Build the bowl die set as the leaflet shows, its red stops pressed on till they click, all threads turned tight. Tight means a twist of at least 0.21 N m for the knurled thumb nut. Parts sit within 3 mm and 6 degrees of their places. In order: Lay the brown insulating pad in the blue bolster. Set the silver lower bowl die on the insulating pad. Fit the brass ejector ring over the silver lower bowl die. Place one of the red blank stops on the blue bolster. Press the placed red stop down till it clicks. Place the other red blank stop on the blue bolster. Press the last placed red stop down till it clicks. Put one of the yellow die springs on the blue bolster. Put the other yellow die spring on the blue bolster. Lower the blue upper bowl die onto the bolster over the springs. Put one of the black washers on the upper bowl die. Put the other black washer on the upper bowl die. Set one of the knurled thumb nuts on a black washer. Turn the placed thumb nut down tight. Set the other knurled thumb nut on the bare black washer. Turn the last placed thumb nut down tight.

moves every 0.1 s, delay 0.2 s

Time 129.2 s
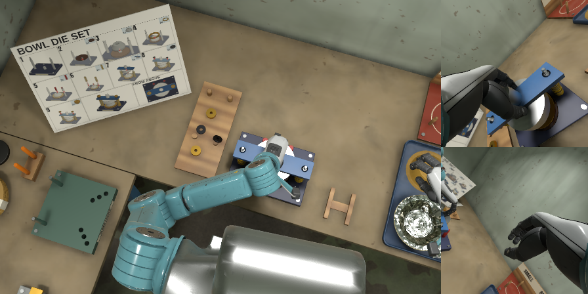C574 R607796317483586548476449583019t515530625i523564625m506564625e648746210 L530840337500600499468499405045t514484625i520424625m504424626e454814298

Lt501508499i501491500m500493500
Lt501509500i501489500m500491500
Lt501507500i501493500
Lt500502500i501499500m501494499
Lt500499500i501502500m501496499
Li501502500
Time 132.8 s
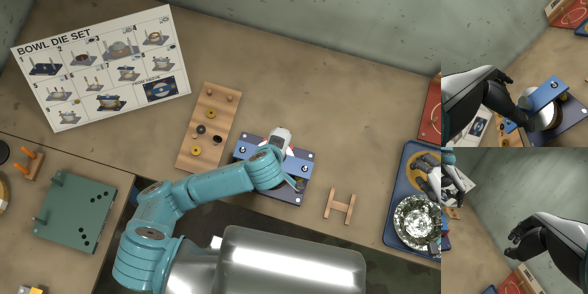C574 R607796317483586548476449583019t515530625i523564625m506564625e648746210 L530824337500600499468499405070t515511623i516395624m506457576e459812303

L489502506501503500500t500491501i499508501
L477503512502506501500t500486501i500512501e470495504
L466504517505514502500t500487499i500512499e452490506
L458505520508522504500t500490495i500511492e437483504
L454506522510526505500t500490489i500512485e429475500
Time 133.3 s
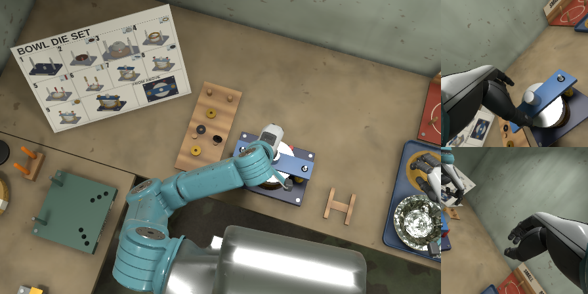C574 R607796317483586548476449583019t515530625i523564625m506564625e648746210 L523825341498600502461501408055t515501625i515406625m506456575e453811304

L453506522510528505500t501489484i501511484
L453506522510529504500t501490486i501510489
L453507522510529504500t501494492i501503496
L454512522510528504500t500496497i501503499
L456519521511528505500i500502500
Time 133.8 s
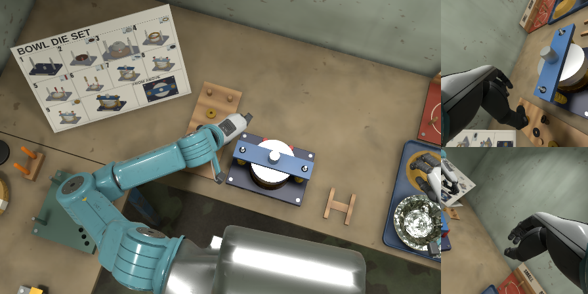C574 R607796317483586548476449583019t515530625i523564625m506564625e647746210 L499828354496598522421510439029t516484608i516424608m506456575e417796304

L464530517511529504500t500497500i501505499m500500498
L474540512511529504500t500499500i500501500m500500499
L485544507510525504500t500499500
L493543503509521503500m500500501
L498536501506514502500e510508509
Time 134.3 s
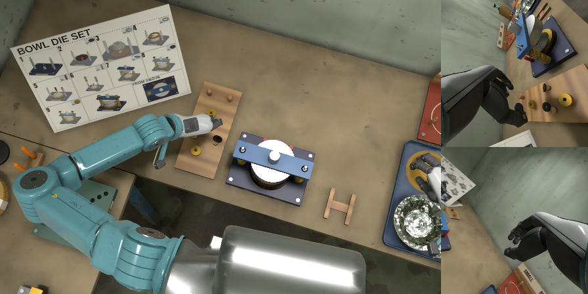C574 R607796317483586548476449583019t515530625i523564625m506564625e647746210 L480843363504591540401509489024t516481607i517427607m506456574e400775303

L500528500503508502500
L500516499
hold
hold
hold
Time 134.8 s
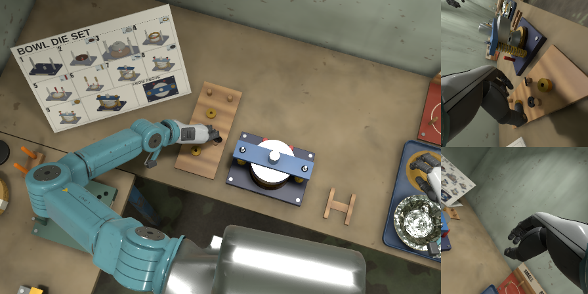C574 R607796317483586548476449583019t515530625i523564625m506564625e647746210 L479858364509588546400506507024t516481607i517426608m506456574e404779306

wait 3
L501507505492500501500
L502513510483500503500
L504515513477500504500
L503515512475500505500
L502517511478500505500
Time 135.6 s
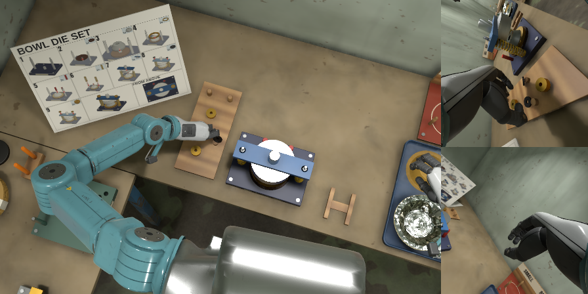C574 R607796317483586548476449583019t515530625i523564625m506564625e647746210 L479861365507593535400505507024t516481607i517426608m506456574e408781309

L502519509482500504500
L502518505490500502500
L500514502
L499508501
L499503500
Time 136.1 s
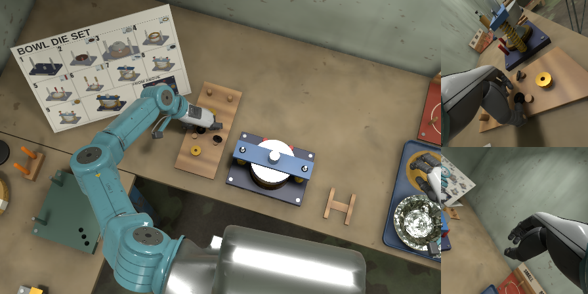C574 R607796317483586548476450583019t515530625i523564625m506564625e647746210 L481870369501600500400501506024t516481607i517426608m506456574e426789319

L500501500
hold
Lt500498500i500503500
Lt501496500i501505500
hold
Lt501495500i501505500
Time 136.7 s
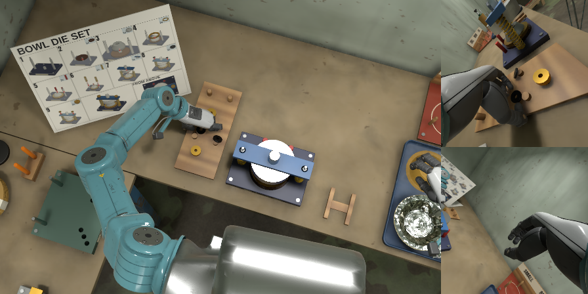C574 R607796317483586548476449583019t515530625i523564625m506564625e647746210 L480872369500600501400500506023t516480607i517428608m506456574e427790319

Li500505500
L500500500499500500500i500505500
Lt500498499i500505500
Lt500501500i500501500
Lt500499499i501502499m500500499
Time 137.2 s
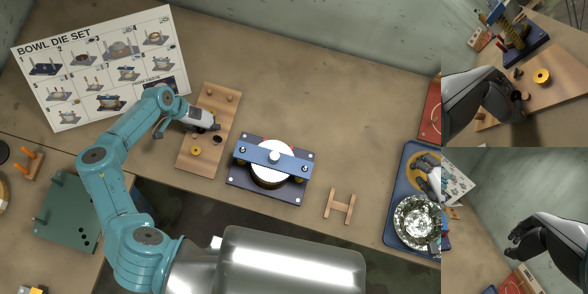C574 R607796317483586548476449583019t515530625i523564625m506564625e647746210 L480872369500600500400500506014t517475607i517435608m506456574e428790319

Lt500498499i501502498m500500497
hold
Lt500497499i500504499m500500497
Lm500500497
Lt500497499m500500497
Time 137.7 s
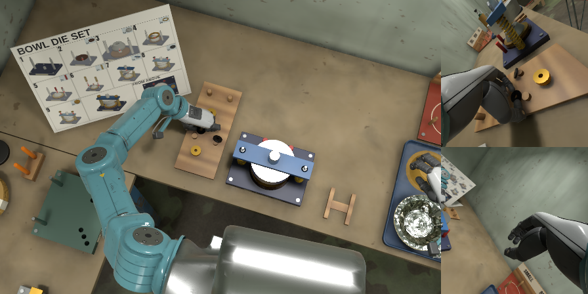C574 R607796317483586548476449583019t515530625i523564625m506564625e647746210 L480872369500600500400500506013t517474606i518436607m506456572e428790319

Li501505498m500500497
L500499500
L501491499m500500497
L503481498
L508470496500499500500
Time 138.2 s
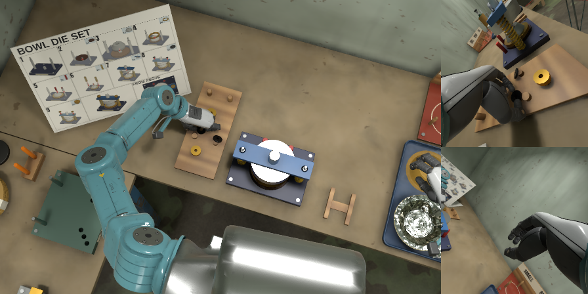C574 R607796317483586548476449583019t515530625i523564625m506564625e647746210 L480871369500600500400500506012t517473607i518435608m506456568e428790319

L514461493500498500500t500497498m500500497e481479502
L518454491500496500500
L520452489500494500500
L521451488500493500500m500499499
L522450488499493500500
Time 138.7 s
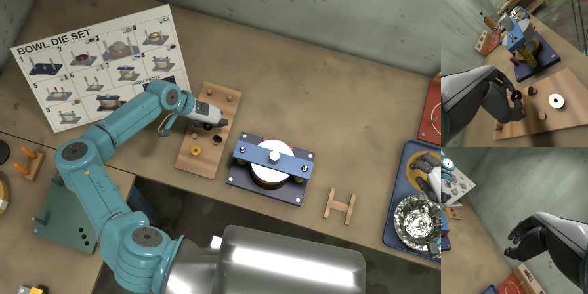C574 R607796317483586548476449583019t515530625i523564625m506564625e647746210 L487852365500600501400500502012t518473607i518435608m506456564e419781319

L525452487499493499500
L528455485499493499500
L533461482499493500500
L539469480500493500500
L544481477500493500500
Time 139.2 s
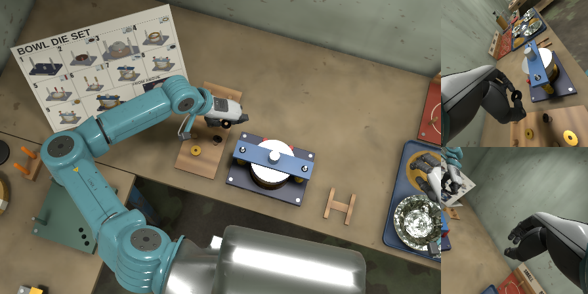C574 R607796317483586548476449583019t515530625i523564625m506564625e648746210 L500827358500600500401500489013t518473607i518435608m506455563e414772321

L547492475499494500500
L549500474499494499500e535514514
L549506474500493499500e539516512
L548512474500493500500
L546517475500493500500
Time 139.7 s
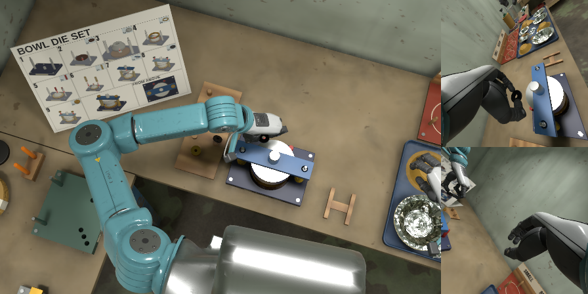C574 R607796317483586548476449583019t515530625i523564625m506564625e648746210 L524821345500600500403500477013t518473607i518435608m506455563e428776328

L542520478500494499500
L537522480500496499500
L527522485
L517518491
L507511496
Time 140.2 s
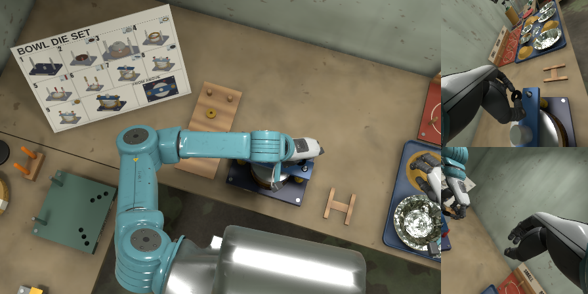C574 R607796317483586548476449583019t515530625i523564625m506564625e648746210 L547830333500600500406500467013t518473607i518435608m506455563e450787329

hold
hold
L500500500
hold
hold
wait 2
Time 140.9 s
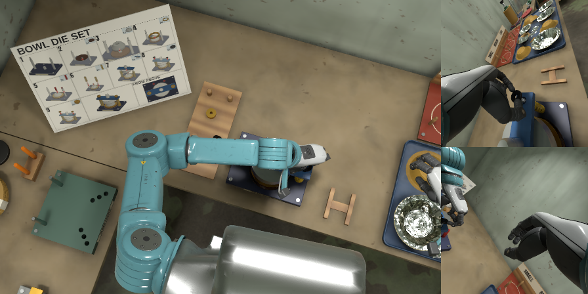C574 R607796317483586548476449583019t515530625i523564625m506564625e648746210 L550834331500600500406500467013t518473607i518435608m506455563e454791327

hold
L500501500
L500502500501499500500
hold
L500501500501500500500
L499501500
L499502500
L500501500501500500500
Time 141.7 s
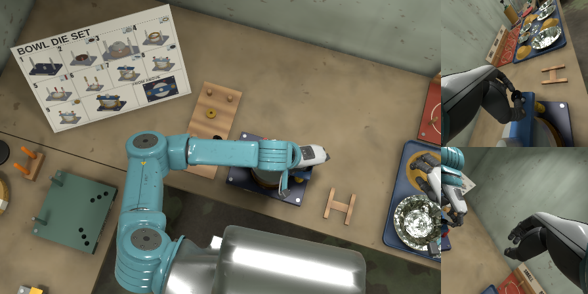C574 R607796317483586548476449583019t515530625i523564625m506564625e648746210 L550835331500600501406501467013t518473607i518435608m506455563e454791327

L500502501
L500504500
L500506500
L500506500
L500505500
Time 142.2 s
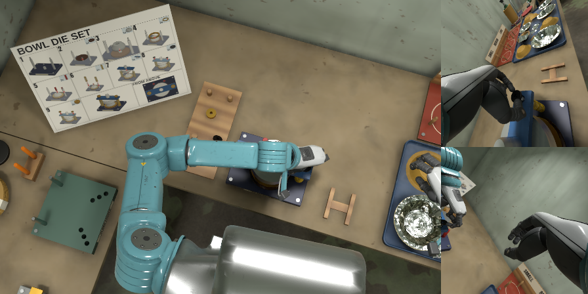C574 R607796317483586548476449583019t515530625i523564625m506564625e648746210 L549837332500600502406501467013t518473607i518435608m506455563e454792326

L500506500
L500506500
L500506500
L500504500
hold
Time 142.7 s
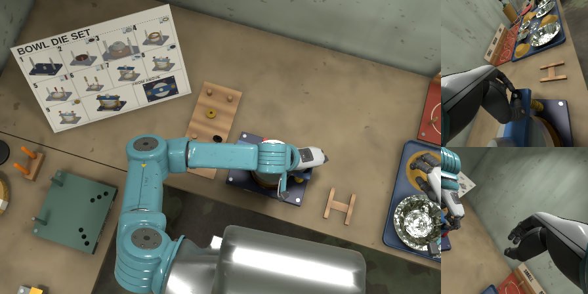C574 R607796317483586548476449583019t515530625i523564625m506564625e648746210 L549840332500600502406501467013t518473607i518435608m506455563e454793325

hold
Lt499498499i500504499
Lt500499500i500501500
Lt500501500i500499500
Lt500502500i500498500
Lt500503500i500497500
Lt499505500i499495500m500501502
Lt499506500i499492500m500501506
